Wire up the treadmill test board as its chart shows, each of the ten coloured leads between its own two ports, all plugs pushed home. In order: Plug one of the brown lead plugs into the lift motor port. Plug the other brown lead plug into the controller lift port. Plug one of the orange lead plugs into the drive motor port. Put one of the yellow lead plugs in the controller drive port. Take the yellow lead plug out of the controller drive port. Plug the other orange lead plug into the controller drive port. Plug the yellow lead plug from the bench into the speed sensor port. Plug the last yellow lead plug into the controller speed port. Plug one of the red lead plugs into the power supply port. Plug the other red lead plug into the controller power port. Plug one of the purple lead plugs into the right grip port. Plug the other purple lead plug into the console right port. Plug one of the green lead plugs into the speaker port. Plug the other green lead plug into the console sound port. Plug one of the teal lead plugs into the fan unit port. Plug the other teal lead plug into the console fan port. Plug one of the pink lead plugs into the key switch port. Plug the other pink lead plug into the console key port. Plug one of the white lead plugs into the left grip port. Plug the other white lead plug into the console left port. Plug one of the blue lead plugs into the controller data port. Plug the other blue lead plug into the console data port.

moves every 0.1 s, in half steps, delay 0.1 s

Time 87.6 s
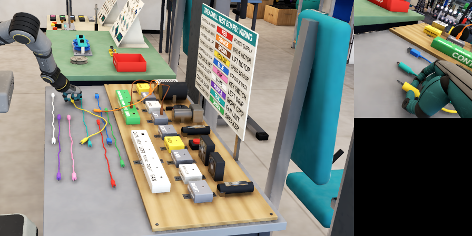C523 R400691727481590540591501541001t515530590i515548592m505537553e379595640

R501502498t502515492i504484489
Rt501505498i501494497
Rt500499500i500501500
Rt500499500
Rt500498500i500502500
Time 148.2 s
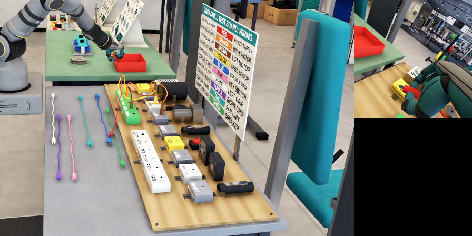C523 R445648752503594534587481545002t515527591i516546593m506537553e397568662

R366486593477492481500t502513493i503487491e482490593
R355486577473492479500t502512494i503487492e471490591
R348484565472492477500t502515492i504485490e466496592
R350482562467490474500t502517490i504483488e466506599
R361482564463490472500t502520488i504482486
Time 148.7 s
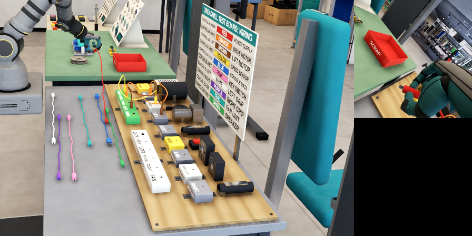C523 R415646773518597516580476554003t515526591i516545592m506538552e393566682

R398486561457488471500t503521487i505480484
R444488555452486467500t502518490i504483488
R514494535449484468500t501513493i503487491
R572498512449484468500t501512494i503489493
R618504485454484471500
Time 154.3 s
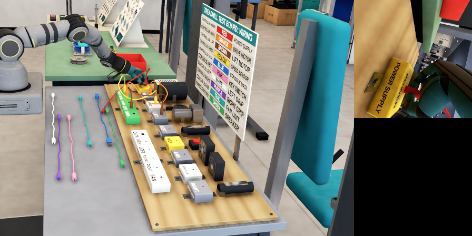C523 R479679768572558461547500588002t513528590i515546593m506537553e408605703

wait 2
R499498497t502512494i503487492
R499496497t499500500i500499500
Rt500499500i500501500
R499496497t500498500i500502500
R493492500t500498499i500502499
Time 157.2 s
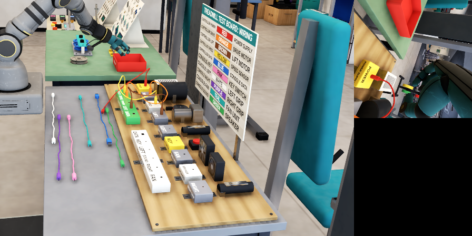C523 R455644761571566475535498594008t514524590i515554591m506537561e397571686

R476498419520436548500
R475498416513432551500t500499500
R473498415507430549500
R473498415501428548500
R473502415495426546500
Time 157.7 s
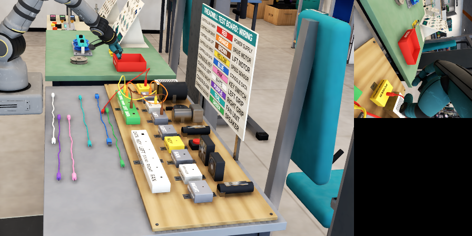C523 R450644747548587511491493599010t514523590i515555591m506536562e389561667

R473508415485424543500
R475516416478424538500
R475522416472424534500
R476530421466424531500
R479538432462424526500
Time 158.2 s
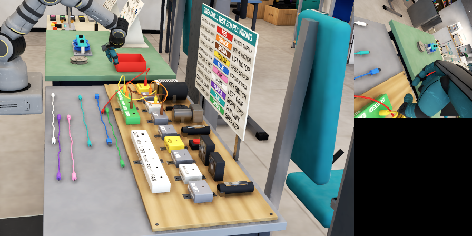C523 R443647730514598516443495582010t514523590i515555591m506536562e394565665

R483548444458426526500
R486558458455428523500
R490566470450432523500
R492572479444436521500
R491572485439440518500
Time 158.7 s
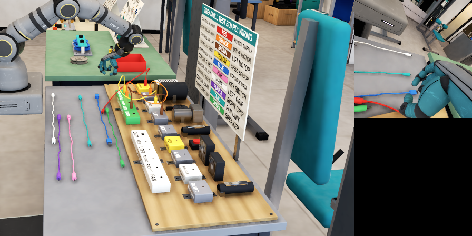C523 R439658719495599488410501543010t514523590i515555591m506536562e407578674

R491572487436442516500
R491572487439448514500
R491574485444456510500
R491568485456468506500
R491558485470478502500
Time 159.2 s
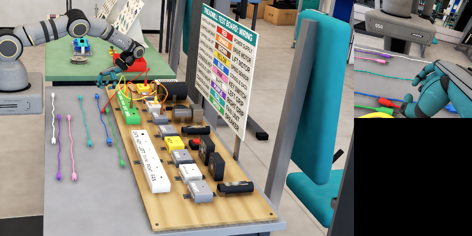C523 R437672714497585447400501507010t514523590i515555591m506536562e412598693

R493540489485488502500
hold
hold
R500502500
hold
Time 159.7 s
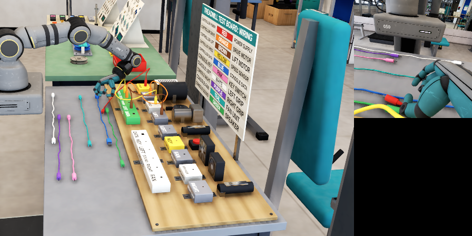C523 R436679713500579439400500499010t514523590i515555591m506536562e412606698

hold
R499512483501500491500
R499528468499500483500
R498542451500500474500
R498550447501498472500
R501550453501498479500
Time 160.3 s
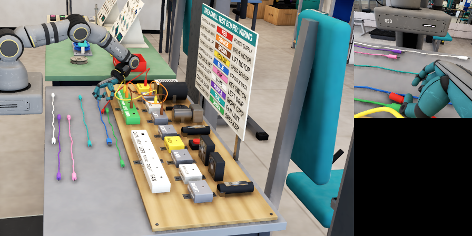C523 R436681710505579438400505499010t514523590i515555591m506536562e412603696

R503546469
R505534482500500507500
R502524489500500519500
R499516494500500526500
R497514498500500526500t497502501i500497500
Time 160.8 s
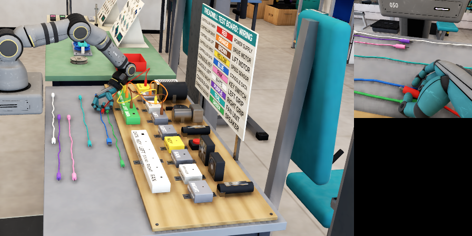C523 R437690702511578438401512498009t517524589i515555591m506536562e413603694

R498510499502500520500t496503501i500495500
hold
R498510499500500507500t495502502i501495500
R498510499i501495500
Rt495500502i501495500
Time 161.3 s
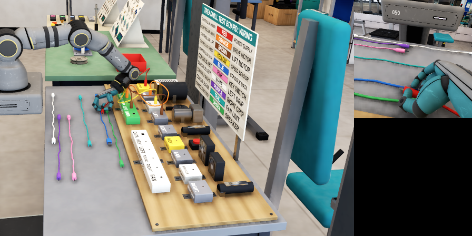C523 R436691702502579439400502499003t520528588i515551592m506536562e414609694

Rt495496502i500499500
Rt495500500i501496497m500500499
Rm500500498
Ri500497498
hold
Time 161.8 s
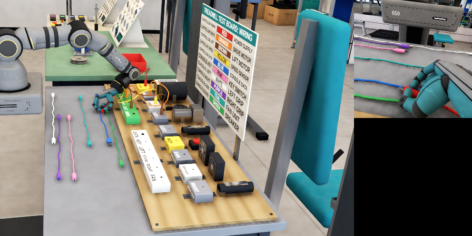C523 R436691702501579438400501499001t520529588i516548592m506536562e414609694

Rm500500499
hold
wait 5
R501506498
R501498498
R501488498
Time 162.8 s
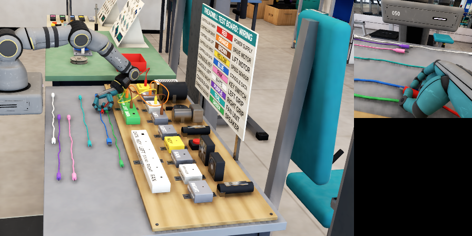C523 R436691702501579438400501499001t520529588i515548592m506536560e414609694

R501470498
R500456500t498502500i501495498
R498452499t499503500m500500499
R500460500i501496499
R501474498t499503502i500498502m500500503
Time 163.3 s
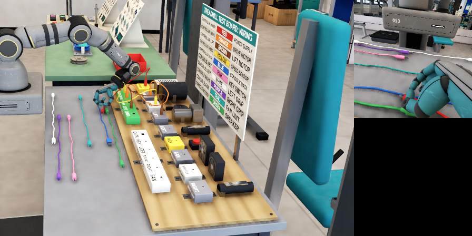C523 R436684702501579439400500498000t516531589i516544590m506536559e414604693

R501488498t499503502
Rt500503501
Rt500505500
Rt501506497i501493496m500500499
Rt500502498i500497497m500500497
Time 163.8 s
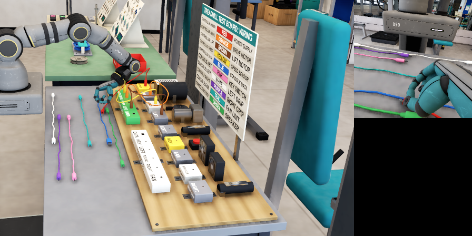C523 R436682702501579439400500499000t515534591i516543592m506536562e413602693

R501498503t500500498i500498498
R500496507t500496500i499504500m499500500
R501492517t500491501i499511500m499500502
R502490530t500490500i498513500m500500502
R502486539t500493500
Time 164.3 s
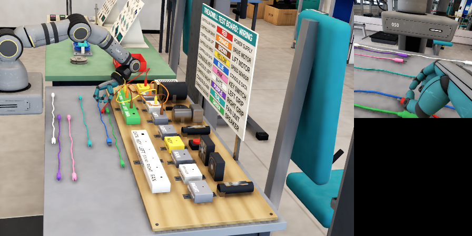C523 R436681704501579439400500499002t514528591i516549591m505536561e413603693

R503486544
R502486539
R501490532
R502494520
hold
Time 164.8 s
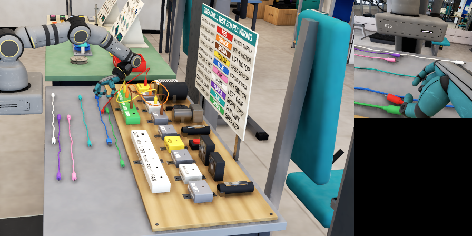C523 R437679712501579438400500499010t514523590i514556591m506536562e412606698

R501498503
hold
hold
R500510496
R500522493
R499540490500498500500
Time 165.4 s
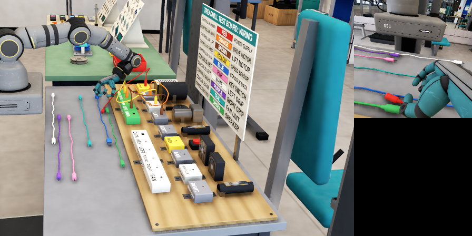C523 R437679713501579438400500499010t514523590i514556591m506536562e412607698

R497552489
R498554492
R499548494
R500536496
R499526497t500503500i500498500
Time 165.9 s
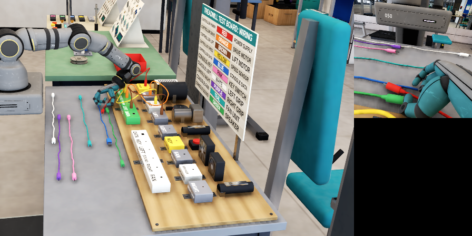C523 R437688711501579439400500498010t514523590i514556591m506536562e412613699

R498518499t500505500i500495500
R498516499
Ri500495500
Ri501495500
Ri501495500
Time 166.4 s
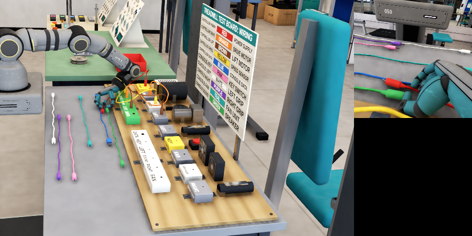C523 R437691712503579439400502498005t518525591i515551592m506536562e412615700

Rt497499500i501495500
Ri500495500
Ri500495500
Ri500495499
R498508496i501495498
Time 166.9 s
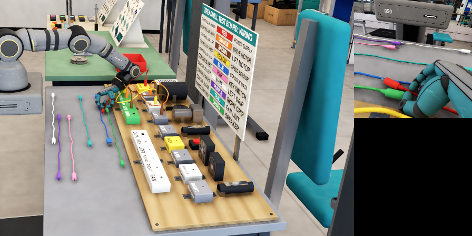C523 R437691712503579439400502498002t518525590i516543592m506536562e412615700

R492494497t497503499i501498498
R483482497t498511496i502493495m500500499
R464480501t499519491i503487490m500500497
R450484504t502522488i504484486
R453502503t502520488i504483485m500500497
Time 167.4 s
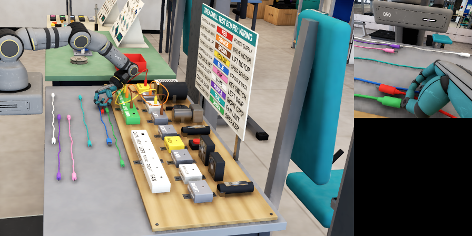C523 R433689712502579439400500497000t516530589i517539589m506536560e412611699

R466514502
R481516500t501513492i503490491m500500499
Rt499501498i499506498m500500502
Rt499491501i498517501m500500504
Rt499489503i498517502
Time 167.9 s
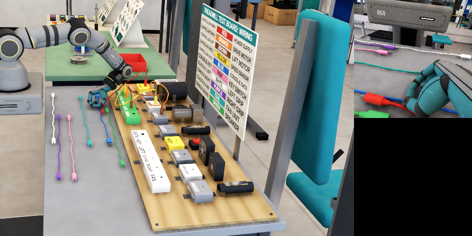C523 R427691712501579438400500498000t516532589i516542589m506536559e412608699

Rt499491502
hold
hold
hold
Rt500501500
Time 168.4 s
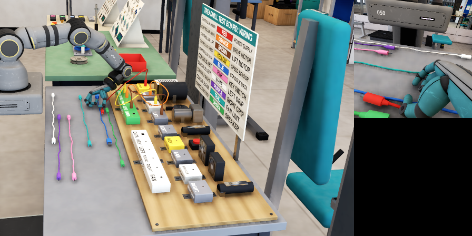C523 R427691712501579438400500498012t514522591i515557592m506536562e412608699

Ri500499500
hold
hold
R499490502
R500476504
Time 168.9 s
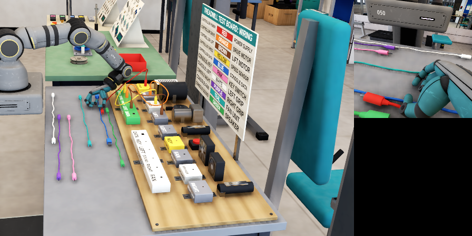C523 R427691712501579438400500498011t514523591i515556592m506536562e412608699

R500454507
R502440508
R501440506
R501450503
R500468500
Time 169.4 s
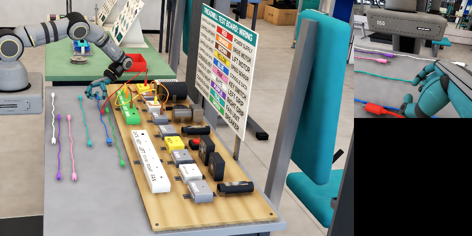C523 R427682714501579439400500498010t514523591i515556592m506536562e411602698

hold
hold
hold
hold
R507508485500496500500
R516514470500492500500
